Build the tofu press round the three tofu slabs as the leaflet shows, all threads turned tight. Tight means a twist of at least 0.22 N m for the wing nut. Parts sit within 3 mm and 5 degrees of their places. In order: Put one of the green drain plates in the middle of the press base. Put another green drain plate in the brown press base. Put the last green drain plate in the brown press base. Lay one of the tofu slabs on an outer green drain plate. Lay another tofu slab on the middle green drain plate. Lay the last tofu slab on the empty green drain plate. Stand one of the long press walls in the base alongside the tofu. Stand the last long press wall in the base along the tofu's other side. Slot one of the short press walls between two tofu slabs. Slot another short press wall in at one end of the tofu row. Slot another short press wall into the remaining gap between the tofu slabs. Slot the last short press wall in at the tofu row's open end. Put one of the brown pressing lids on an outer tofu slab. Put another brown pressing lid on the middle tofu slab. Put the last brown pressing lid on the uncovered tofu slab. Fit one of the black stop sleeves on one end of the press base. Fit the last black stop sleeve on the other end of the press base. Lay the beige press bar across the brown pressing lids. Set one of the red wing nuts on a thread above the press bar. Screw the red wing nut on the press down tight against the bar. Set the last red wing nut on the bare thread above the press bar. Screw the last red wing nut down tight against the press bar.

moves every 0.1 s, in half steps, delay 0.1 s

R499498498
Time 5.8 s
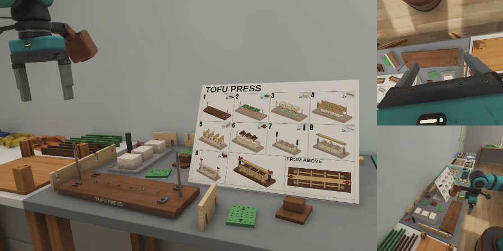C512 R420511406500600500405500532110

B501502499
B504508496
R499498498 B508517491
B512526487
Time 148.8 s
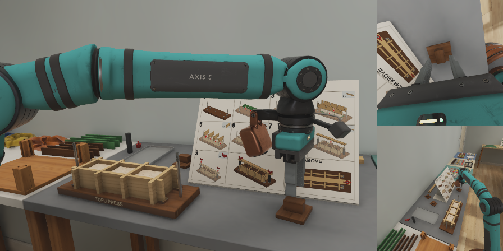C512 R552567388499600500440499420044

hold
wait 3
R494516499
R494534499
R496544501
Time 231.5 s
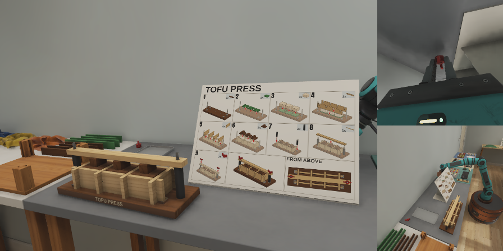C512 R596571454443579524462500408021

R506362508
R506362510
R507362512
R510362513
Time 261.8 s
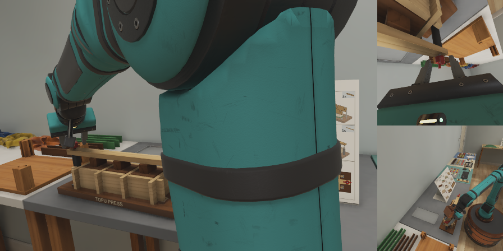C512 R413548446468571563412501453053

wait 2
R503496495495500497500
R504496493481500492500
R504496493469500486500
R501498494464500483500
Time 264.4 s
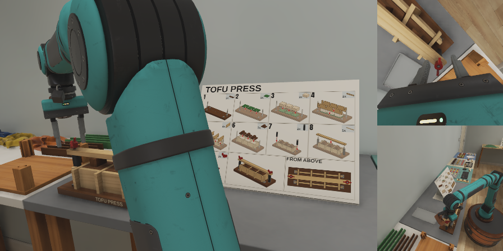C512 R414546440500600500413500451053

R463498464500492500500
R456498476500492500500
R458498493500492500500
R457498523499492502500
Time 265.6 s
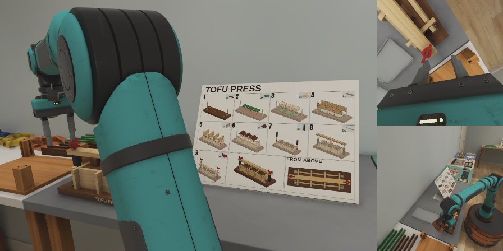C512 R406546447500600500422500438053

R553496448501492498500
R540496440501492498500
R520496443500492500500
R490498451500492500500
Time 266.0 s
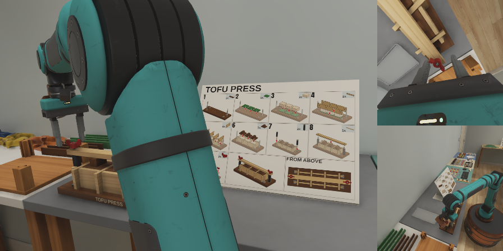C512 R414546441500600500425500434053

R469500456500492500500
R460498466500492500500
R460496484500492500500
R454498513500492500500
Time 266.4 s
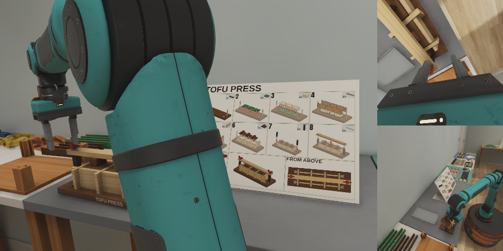C512 R411546434500600501428500430053

R448498538500490500500
R457498548500490500500
R479498545500490500500
R510496540500492500500
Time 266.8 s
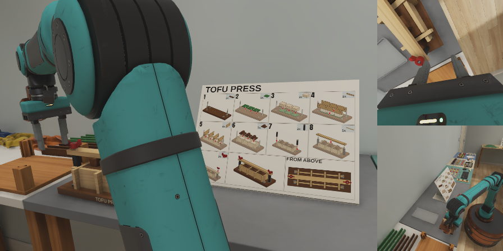C512 R402546438500600500432501427053

R532496539501492501500
R542496530501492502500
R546498514500492500500
R554496484500492500500
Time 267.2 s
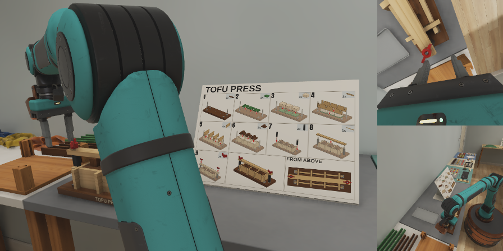C512 R405546445500600500436500423052

R562498460500492500500
R552496449500492500500
R529496450500492500500
R498498451502492499500
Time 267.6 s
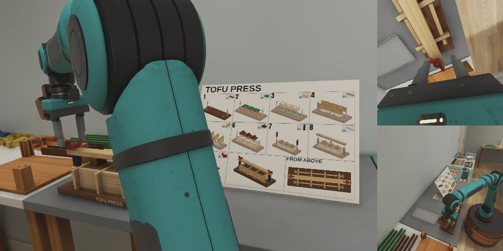C512 R415546441500600500440500420053

R478498449502492499500
R467496457500492500500
R463496475500492500500
R450498505498492501500
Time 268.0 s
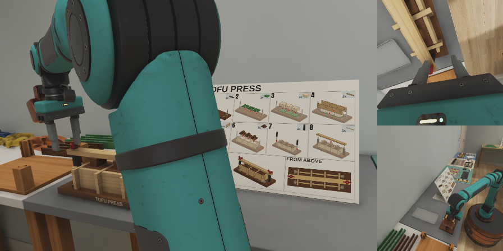C512 R413546433500600501444501417053

R439498528500492500500
R449500540500490500500
R471498540500490500500
R502496541500490500500
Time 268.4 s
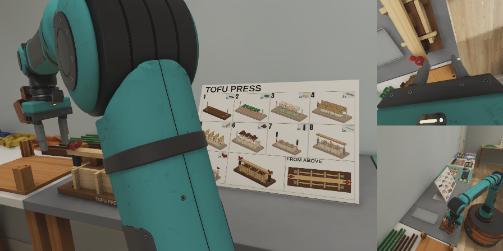C512 R404547436500600500448500415053

R522496543501492502500
R534498536501492502500
R541496521501492502500
R556496495500492500500
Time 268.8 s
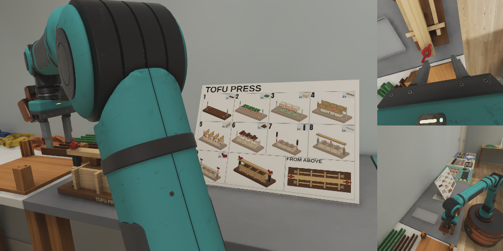C512 R406547444500600500453500412052

R569496471500492500500
R561496461502492499500
R539496457502492499500
R508498452500492500500
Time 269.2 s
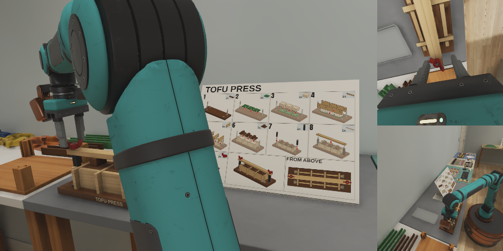C512 R417546440500600500458500409053

R489498446499492498500
R477498453500492500500
R467496468500492500500
R450498494500492500500
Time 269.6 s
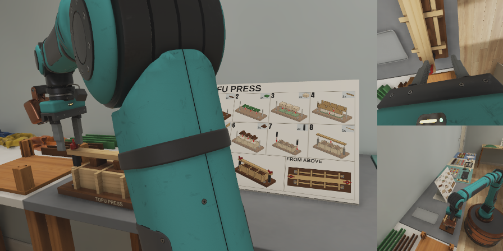C512 R416547433500600500462500407053

R436498512500492500500
R442498527500492500500
R464498530500490500500
R491496541500490500500
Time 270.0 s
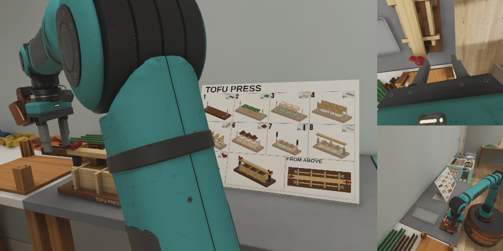C512 R406547434500600500467501406053

R512496547501490502500
R524498543501492502500
R536498529500492500500
R556498507500492500500
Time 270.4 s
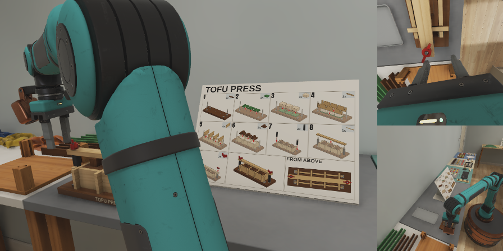C512 R406547442500600500472500404052

R573496486500492500500
R568496474500492500500
R543498473502492500500
R500510500
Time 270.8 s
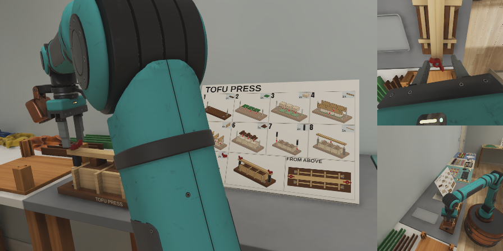C512 R417547442500600500477500403053

R470520529
R467518536
R480510521
hold
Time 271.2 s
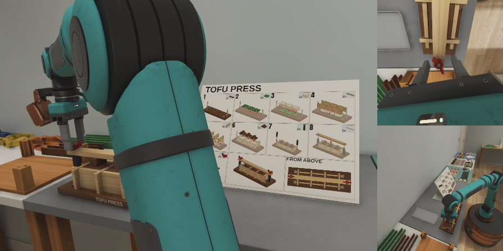C512 R414550445500600500479500402053

hold
hold
hold
R502498498500524500461
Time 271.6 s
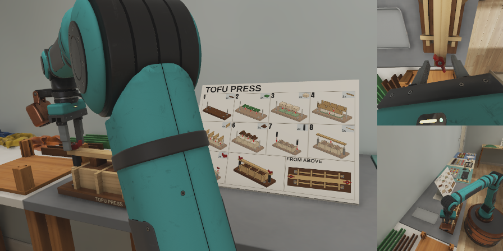C512 R414550445500600500479500402053

R502496498500548500500
R501496498500578500500
R501496497500594500500
R501496497500606500500
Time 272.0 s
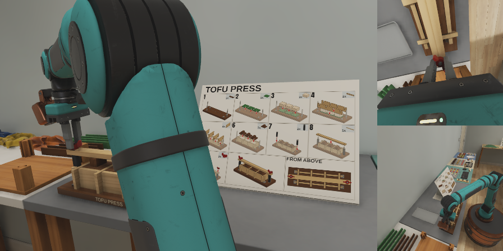C512 R414550445500600500450500414020

R501496497500608500492
R500496497500610500500
R501496498500608500500
R501496498500610500500
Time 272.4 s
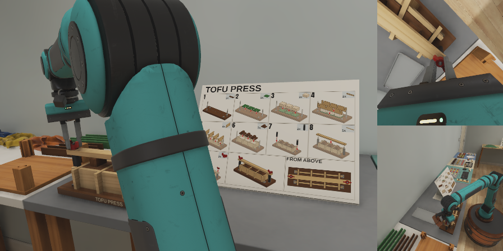C512 R414550445500600500404500471020

R503496499500608500500
R502496498500598500500
R502496498500584500500
R502496498500566500500
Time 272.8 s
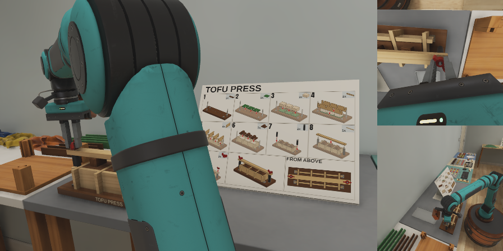C512 R413550445500600500403500525020

R501496497500550500500
R504496498500530500500
hold
R503496498
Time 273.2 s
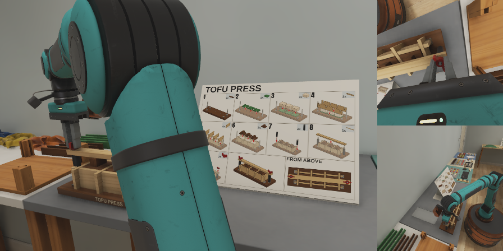C512 R413550445499600500413500550020

hold
hold
R501496497500500500500
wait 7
R501496497500500500524
hold
hold
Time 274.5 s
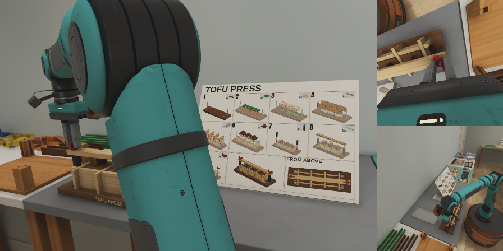C512 R413550445499600500414500550039

hold
R501498497
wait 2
R501494497
R501474497502502499500
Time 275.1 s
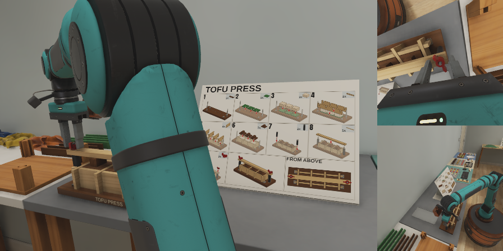C512 R413550445499600499414500550044

R501450497
R501418497
R501396497500500500500
R501386497
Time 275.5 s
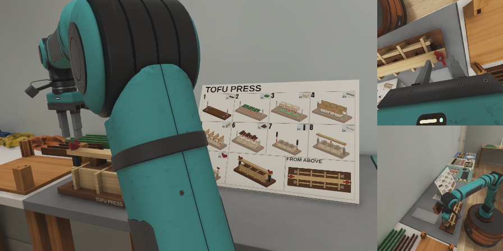C512 R413541445500600500414500551044

R501388497
R502408496
R502432496
R501462497
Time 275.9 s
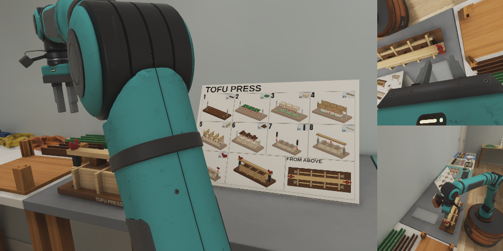C512 R414522445500600500414500551044

hold
hold
R501496497
hold
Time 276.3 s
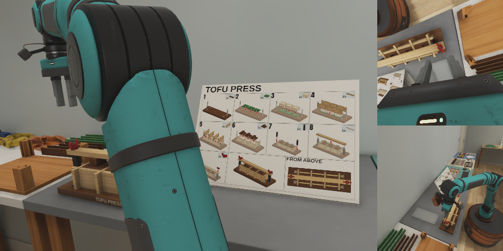C512 R413520445500600500414500551044

hold
hold
hold
hold
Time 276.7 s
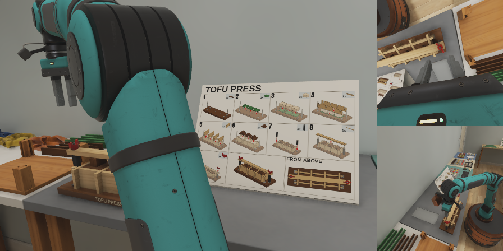C512 R414520445500600500414500551044

hold
hold
hold
hold
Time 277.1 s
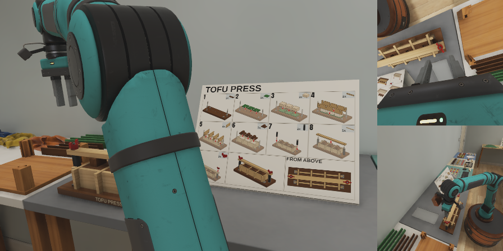C512 R414520445500600500414500551044

done
